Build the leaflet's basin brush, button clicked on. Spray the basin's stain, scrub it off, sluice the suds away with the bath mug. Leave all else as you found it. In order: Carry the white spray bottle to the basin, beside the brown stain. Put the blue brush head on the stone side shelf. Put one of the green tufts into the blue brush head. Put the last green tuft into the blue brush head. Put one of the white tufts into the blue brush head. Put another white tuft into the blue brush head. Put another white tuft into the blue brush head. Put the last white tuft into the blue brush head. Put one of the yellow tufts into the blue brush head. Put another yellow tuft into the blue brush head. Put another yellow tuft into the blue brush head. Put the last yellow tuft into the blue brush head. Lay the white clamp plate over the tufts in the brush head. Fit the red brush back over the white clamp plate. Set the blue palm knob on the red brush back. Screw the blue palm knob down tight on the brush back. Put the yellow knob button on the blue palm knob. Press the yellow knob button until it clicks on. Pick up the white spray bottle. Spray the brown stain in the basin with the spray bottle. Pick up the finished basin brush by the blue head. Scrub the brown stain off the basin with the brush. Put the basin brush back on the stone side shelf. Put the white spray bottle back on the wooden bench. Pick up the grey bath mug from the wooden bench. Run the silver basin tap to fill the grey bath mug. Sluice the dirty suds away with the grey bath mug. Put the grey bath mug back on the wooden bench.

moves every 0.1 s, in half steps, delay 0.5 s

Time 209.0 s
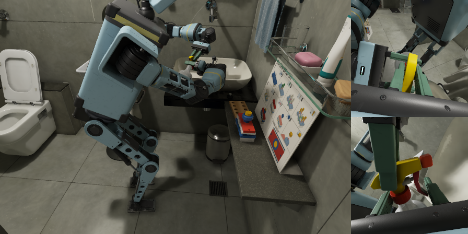C535 R523621566420507559547569555072e525615469 L528610562445551434423500564021e490584634

R503502504
R505506509
hold
R502504502
hold
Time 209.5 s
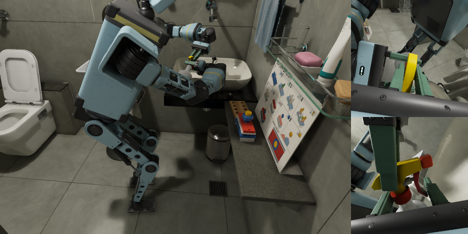C535 R522620565420507559547570555072e526616467 L528610562445551434423501564021e490584634

hold
hold
R500500500500500500484
hold
hold
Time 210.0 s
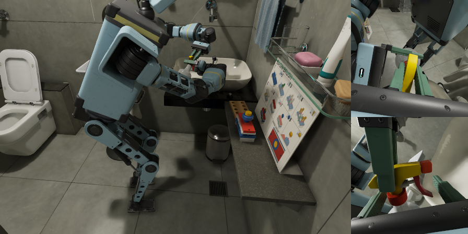C535 R523621566420507559546569555096e525615469 L528610562445552434423500564021e490584634

hold
R500500500500500500476
R495494497
R495492493
R497494494
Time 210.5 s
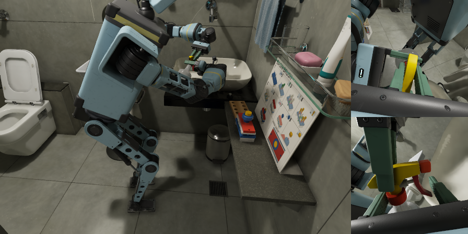C535 R523621566420507559546569555080e525615469 L528610562445552434423500564021e490584634

R500498498500500502536
R503504506
R503506508
R505508505
hold
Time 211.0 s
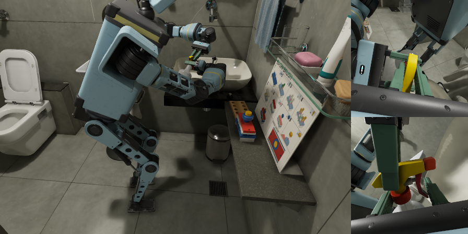C535 R522620565420507559546569555060e526616467 L528610562445552434423500564021e490584634

hold
hold
R528498482
R557496459500500498492
R570496439499502494500e531480465
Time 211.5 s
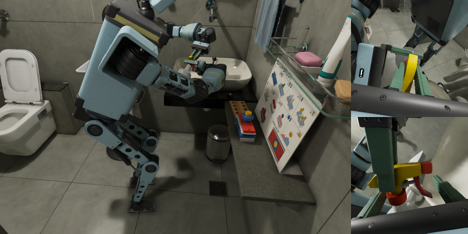C535 R523621566420506559546570555096e525615469 L528610562445552434423500564021e490584634

R568500427499502490500e533484449
R549506412495502482500e529500421
R528510403494504475500e523512395 L500496500500498502500
R517508396492506471500e516512380 L499480504510490500500
R513504397490506473500e509504383 L496462511522480499500
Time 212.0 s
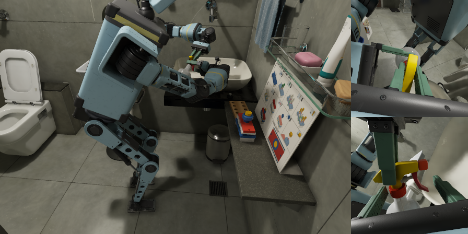C535 R530621560420507559547569555090e529612465 L528610562445552434423500564021e490584634

R511500395490506475500e503496386 L492450517530472498500
R509496398490506475500 L490446518534468497500
R511492395488508475500 L489446518536466495500
R511490395489508477500 L487450518534466495500
R511490397487508478500 L487454518534464495500
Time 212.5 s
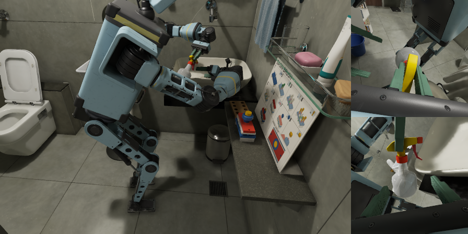C535 R541622535426527562563561549088e534613438 L528608563449555434420497560021e488581636

R511490397487510478500e480468404 L487460520533464493500
R513490397487510478500e476462407 L487464520531464491500
R515490395485510478500 L487470520531462491500
R517490394483510480500 L489478522529462490500
R519492394483510480500 L493484523527462490500
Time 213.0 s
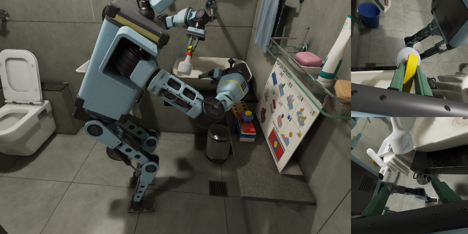C535 R543621507439549563579549538088e532609410 L525594568471577443405486529021e478570641

R521494394481510479500 L497488521523466491500
R525496395481512479500 L498492516519472491500
R529498397479512479500e459456441 L500496510511484494500
R533502394477512479500 Le496494499
R539506395477512479500
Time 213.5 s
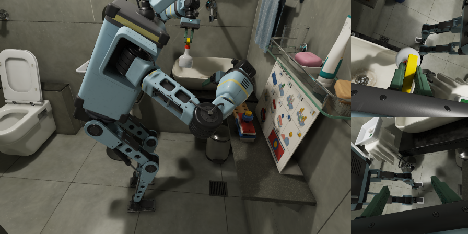C535 R547618478458568559590536523088e523599386 L522586574497593463401493491021e472565643

R543510396475512480500
R548518400473514480500
R553520405473514480500
R550522416475510483500
R543518435480508487500
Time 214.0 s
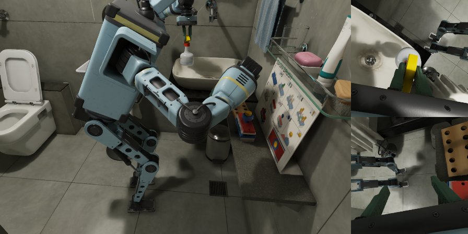C535 R554617450479586548598520507088e512588371 L522585577507596474404500474021e470563643

R525512462487506492500
hold
R500500500
hold
hold
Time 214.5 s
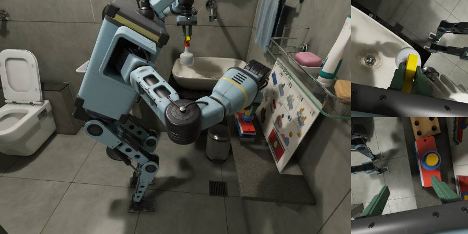C535 R567622425499596527600503493088e506585366 L522585576507596474404500474021e470563643

hold
R515522508
R530544514
R539560516
R539562518
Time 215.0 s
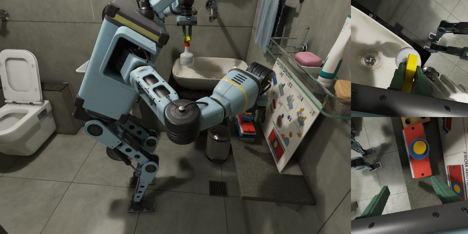C535 R569623422502597524600500491088e506585366 L522585576507596474403500474021e471563643

R527560518502500498500
R514552514
R506548511
R503542510e505510505
R501528506
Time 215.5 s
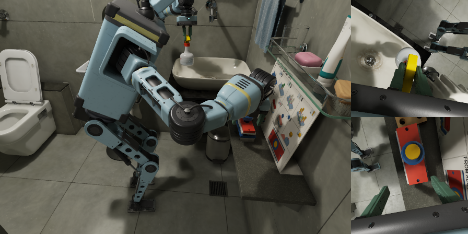C535 R576633424502597524600500491088e512590372 L522585576507596474403500474021e471563643

hold
R498498500500500500500 L500498500
R498500500500500500460
R500500500500500500460
R500500500500500500460
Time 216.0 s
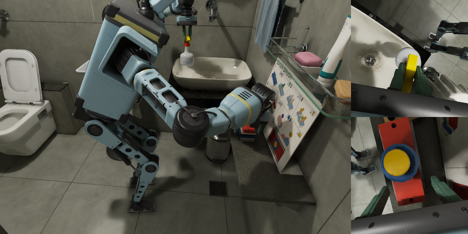C535 R579646428502597524600500492088e513595374 L522585576507596474403500474021e471563643

R500498500500500500460
R500500500500500500490
R500500500500500500490
R500500500500500500490
hold
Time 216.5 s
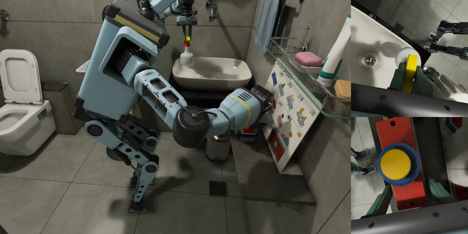C535 R579646428503597524600499491064e513594374 L522585576507596474403500474021e471563643

hold
hold
hold
R497480521500502500500
R495462545500504500500
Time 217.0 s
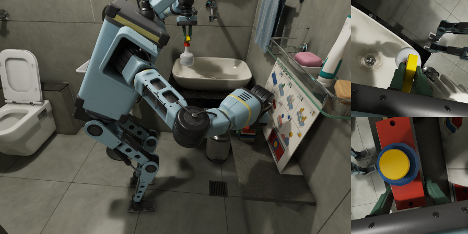C535 R579646428503597524600499491064e513594374 L522585576507596474403500474021e471563643

R493458574500508500500
R488468593500512502500
R485474603502512500500
R485476603502512500500
R485476603502512500500
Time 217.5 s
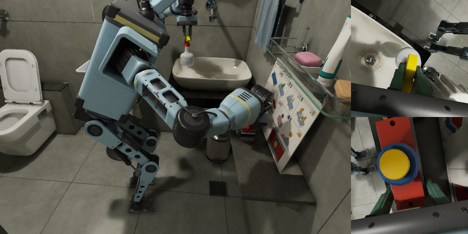C535 R578644431503597524600499490064e514594375 L522585576507596474403500474021e471563643

R485476603502512500500e543504560
R485478603502512500500e544502564
R485476603502512500500e543502572
R485478603502512502500e540502577
R487476603502512500500
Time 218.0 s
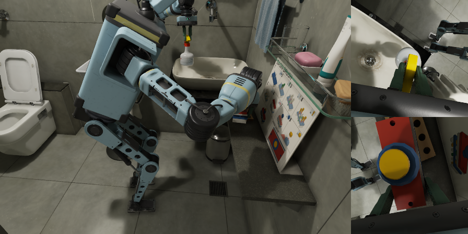C535 R575636456505597523598499479064e525597388 L522585576507596474403500474021e471563643

R485478603502512500500
R485476603502514500500
R485476601502514500500
R485476601502512500500
R485476603502512500500
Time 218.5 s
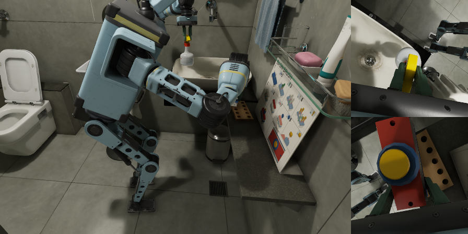C535 R572631484508597523595500468064e537598408 L522585576507596474403500474021e471563643

R487476601500512498500
R485478603500512498500
R485476603502512500500e500470595
R487476599504512499500
R488478595502512498500
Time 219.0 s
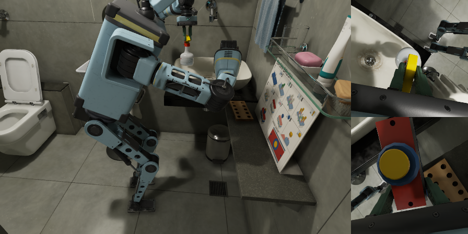C535 R568625512510597522590500456064e543595433 L522585576507596474403500474021e471563643

R488480585502510498500
R490484568502508500500
R495490537
hold
hold
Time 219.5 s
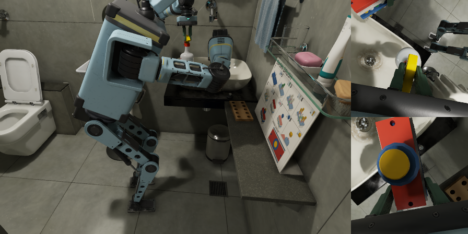C535 R565619539513597520584500446064e542588459 L522585576507596474403500474021e471563643

hold
hold
R498498500500502498500
R500498500
R502496498 B500500502
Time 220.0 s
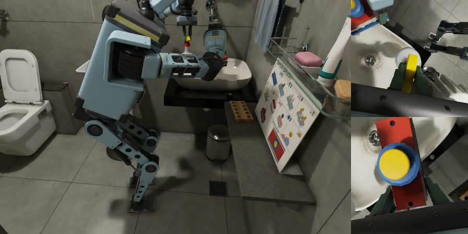C535 R563617551514597520581500442064e539585469 L522585576507596474403500474021e471563643

R503498495 B500500503
R503498491502502500500 B500499505
R502498490 B500499506
R504498487500504500500 B500499507
R506498487500504500500 B500499508
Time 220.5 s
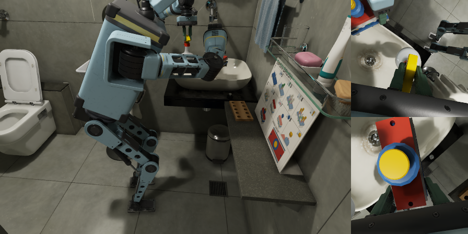C535 R563617551515597519581499441064e539585469 L522585576507596474404500474021e470563643

R508498487500504500500 B500499510
R508498485502504500500 B500499511
R507498481502504500500 B501499512
R509498478500506498500 B501499513
R509498478500506498500 B500499514
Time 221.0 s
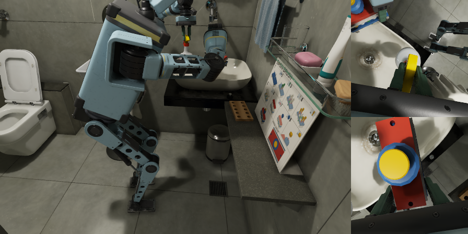C535 R563617551515597519581500441064e541585468 L520585578507596474404500472021e467563643

R509498478500506500500 B500498515
R511498476502506500500 B500498516
R512498474502506500500 B500498517
R514498472500508500500 B500498518
R512496472500508500500 B501498519
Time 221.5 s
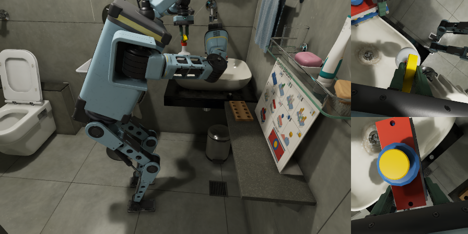C535 R563617551515597519581499441064e544587468 L517585581508596475405500467021e460563644

R514498470500508500500 B501498520
R515498467502508500500e512500470 B500498521
R515498465502508500500 B500498521
R513496466500508498500 B500498522
R513498466500510500500 B501497523
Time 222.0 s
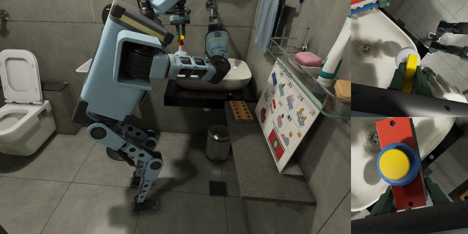C535 R563617551514597519581500441064e548588468 L511585584510596475408500461021e451563644

R515500465500510500500 B501497523
R517500465500510500500 B500498523
R517498463502510500500 B500498524
R515496463502510500500 B500497525
R516498461500508498500 B501497525
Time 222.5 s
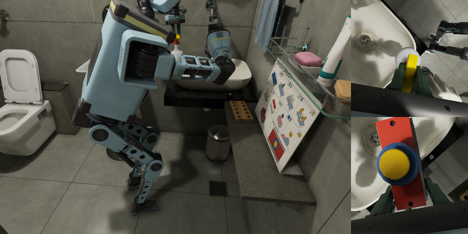C535 R563617551515597519581499442064e553589468 L504585589512596476411500454021e439563643

R518498461500510500500 B501497525
R517498463500510500500 B501498525
R515498463500510500500 B500498525
R516498461502510500500 B500497525
R516498461502510500500 B500497525
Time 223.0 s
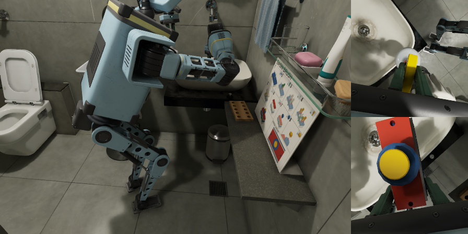C535 R563617551515597520581500441064e559591469 L496585593514596477416500446021e426563641

R516498461500510500500 B501497525
R517498463500510500500e511498466 B501498524
R517498463500510498500 B500498524
R517498465500508498500 B500497524
R515498463502508500500 B500497524
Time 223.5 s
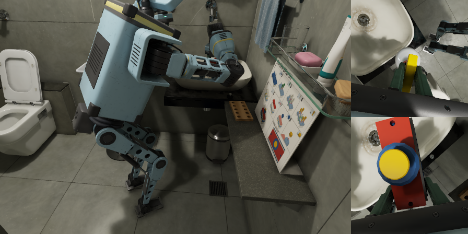C535 R563617551514597520581500441064e564593470 L487585596516596479421500439021e413563637

R517498463502510500500 B501498523
R515498465500510500500 B501498523
R514498470500508500500 B500498522
R513498468500508500500 B500498521
R513498466500508500500 B500497521
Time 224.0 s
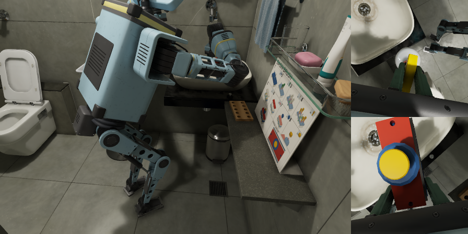C535 R563617551515597519581499442064e570594471 L478585599518596480427500432021e401563633

R514498470500508500500 B501497520
R514498472502508500500 B501498519
R512498474502508498500 B500499518
R510498474500508498500 B500498517
R511498476500506500500 B500498516
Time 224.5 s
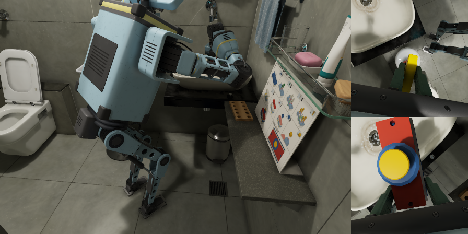C535 R563617551514597519581500441064e574595473 L470585600520596482433500426021e390563628

R513498476502506500500 B500498515
R511498478502506500500 B500499514
R507498481 B501499513
R508498483500504500500 B501499512
R508498485500504500500 B500499511
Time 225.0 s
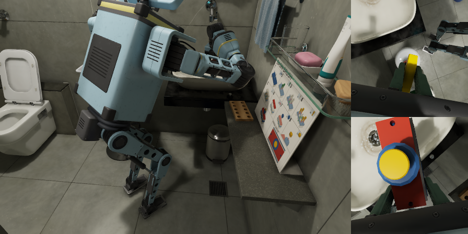C535 R563617551515597519581499441064e577596475 L463585601521596483438500421021e382563623

R508498485500504500500 B500499510
R504498487500504498500 B500499508
R504498489 B500499507
R503498491502502500500 B500499506
R503498493502502500500 B500499505
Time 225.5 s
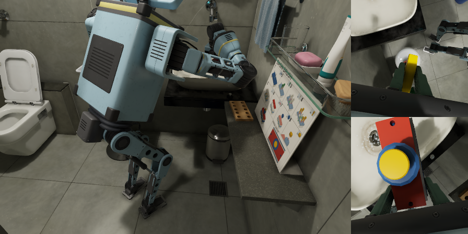C535 R563617551514597520581500442064e580597476 L459585602522596484442500418021e376563620

R501498496
R502498498 B500500502
hold
hold
hold
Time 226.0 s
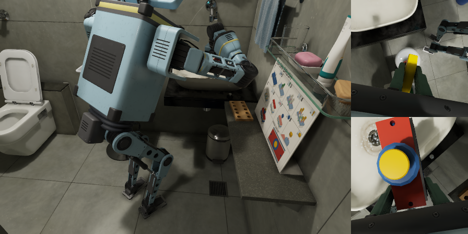C535 R563617551515597520581500442064e581597476 L456585602522596485445500417021e373563618

R500514526500498500500e502488512
R498530557500494500500e502474528
R499538577502492498500e495476545
R501544585502492498500e484494555
R499546587502492500500e475508560
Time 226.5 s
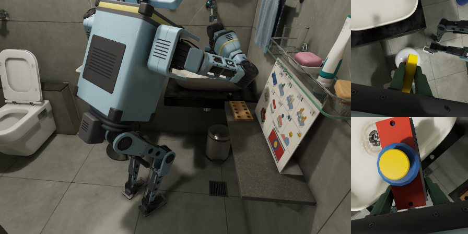C535 R563617551515597520581499442064e581597477 L455585602522596485445500416021e373563617

R499548589502492500500e469510563
R499546589502490498500
R499546591502490498500
R499546591504492497500
R499548587504492499500
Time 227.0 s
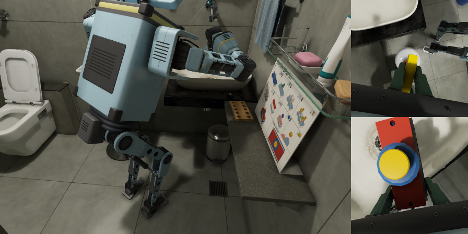C535 R563627568513597520584499446064e578594489 L455585602522596485445500416021e373563618

R499548575502492500500
R501548559502494498500
R501546534
R500544514
R498528502
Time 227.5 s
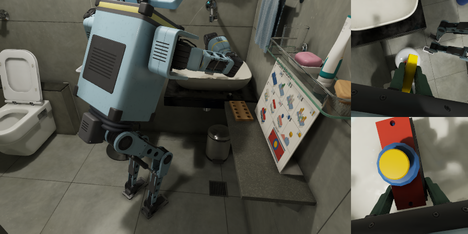C535 R563640592512597521588499453064e567596507 L455585602522596485445500416021e373563617

hold
R500498500502498500500
hold
hold
hold
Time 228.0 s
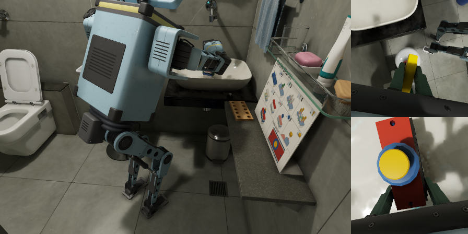C535 R563653603511597521590499457064e559599514 L455585602522596485445500416021e373563617

hold
R500502500
R500506500
R500508500
R500506500
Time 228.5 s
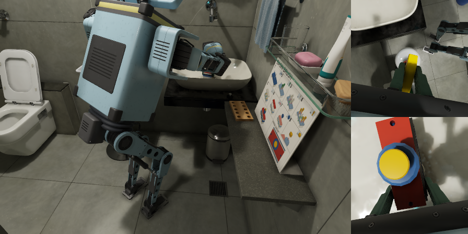C535 R563654603511597522590500457064e559599514 L455585602522596485445500416021e373563617

R500508500
R500508500
R500508500
R500508500
R498510500
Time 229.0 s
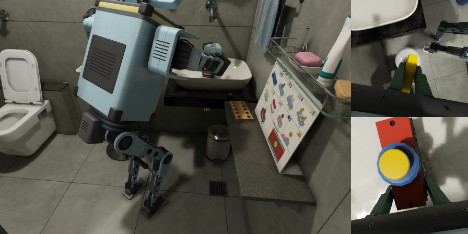C535 R563655603511597522590500457064e559600514 L455585602522596485445500416021e373563617

R500512500
R500498500
hold
hold
hold
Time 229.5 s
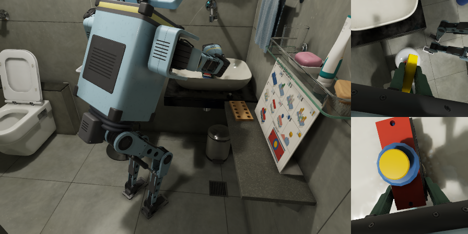C535 R563657603511597522590499457064e558600514 L455585602522596485445500416021e373563617

hold
hold
R512500498
R554504494
R588508483
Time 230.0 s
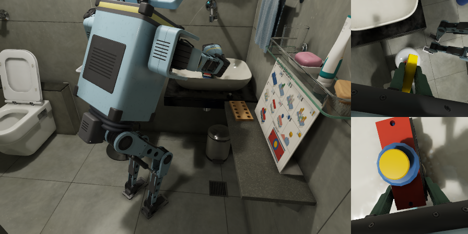C535 R563657603511597522590499457064e558600514 L455585602522596485445500416021e373563617

R586510453
R547514432
R478514437
R417514456
R384514483
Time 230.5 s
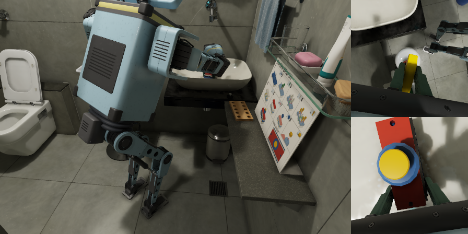C535 R570657602511597522591500458064e560599513 L455585602522596485445500416021e373563617

R377514504
R380514524
R401514539
R448514560
R504514568
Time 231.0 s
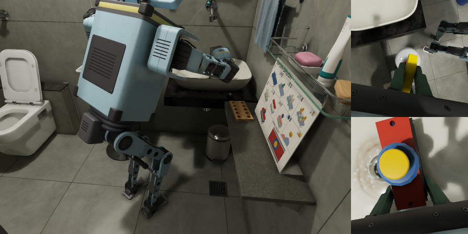C535 R569657589512597523590499457064e566605501 L455585601522596485445500416021e373563617

R562514549
R600514521
R619514496
R618516476
R612516453
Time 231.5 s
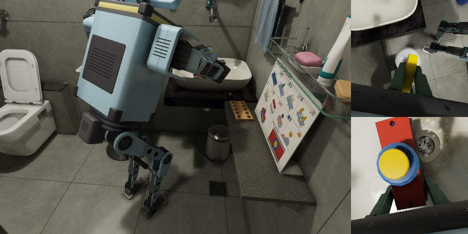C535 R548657600512597522590499457064e555605514 L455585601522596485445500416021e373563617

R578516438
R506516432
R439516442
R398516465
R381516491
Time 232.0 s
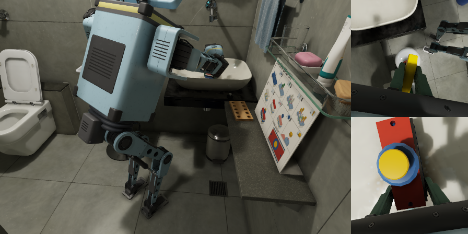C535 R573657602511597523591500458064e560601512 L455585601522596485445500416021e373563617

R378514512
R387514531
R421514556
R468514570
R535514557
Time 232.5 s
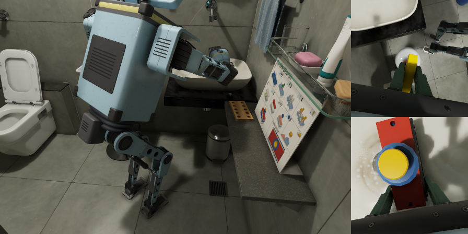C535 R566657589511597523590500457064e564608501 L455585601522596485445500416021e373563617

R588514531
R616514505
R621516484
R614516467
R594516450
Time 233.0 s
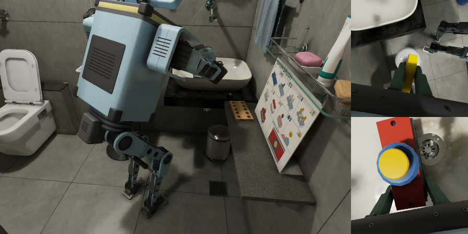C535 R548657602511597523590500457064e553606515 L455585601522596485445500416021e373563617

R536516432
R475516429
R422516451
R390516480
R377514504
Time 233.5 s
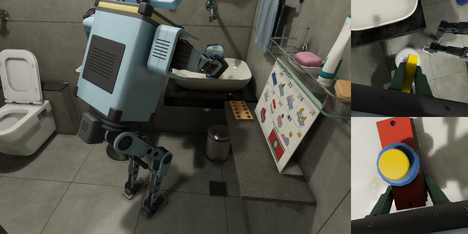C535 R575657601511597523591500458064e560602511 L455585602522596485445500416021e373563617

R384514521
R398514546
R435514562
R505514560
R571514544
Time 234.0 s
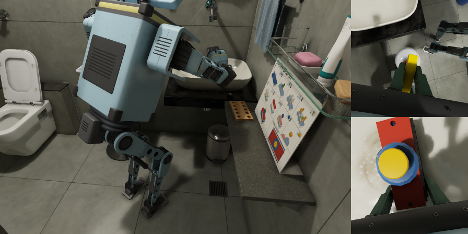C535 R562657590512596523590500457064e562611502 L455585601522596485445500416021e373563617

R610514520
R617516497
R618516476
R605516458
R565516434
